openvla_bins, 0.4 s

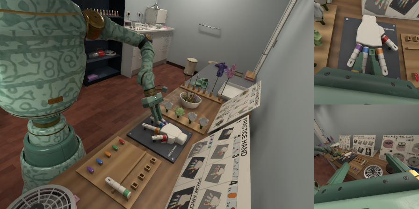R -435 17 227, 92 24 31, 15 51 -85, 110. L 6 69 843, 30 94 14, -63 30 -72, 21. Base. Camera 572, 18 -83 -53

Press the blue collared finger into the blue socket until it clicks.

128 128 128 128 128 128 255 138 145 118 116 120 136 48 128 128 128
